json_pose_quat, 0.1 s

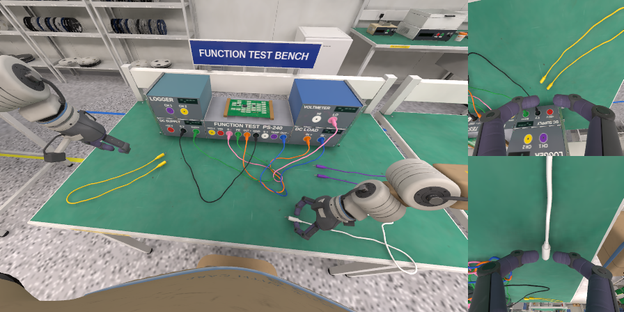R 287 -170 860, 8 45 -89, -98 19 1, 19, tips 0 -18 130, 0 17 131. L 367 372 1043, 29 -3 -96, 10 99 0, 19, tips 0 18 130, 0 -17 130. Base. Camera 96 8 1383, 64 6 -77, 10 -99 0
{"right": {"position": [0.287, -0.170, 0.860], "rotation": [0.181, -0.617, 0.750, 0.154], "gripper": 0.019, "thumb": [0.000, -0.018, 0.130], "index": [0.000, 0.017, 0.131]}, "left": {"position": [0.367, 0.372, 1.043], "rotation": [0.147, 0.050, 0.988, -0.009], "gripper": 0.019, "thumb": [0.000, 0.018, 0.130], "index": [0.000, -0.017, 0.130]}, "base": [0.000, 0.000, 0.000]}

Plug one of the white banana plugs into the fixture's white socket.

{"right": {"position": [0.287, -0.170, 0.849], "rotation": [0.185, -0.614, 0.752, 0.151], "thumb": [0.000, -0.019, 0.130], "index": [0.000, 0.018, 0.130]}, "left": {"rotation": [0.147, 0.050, 0.988, -0.008], "index": [0.000, -0.017, 0.131]}}
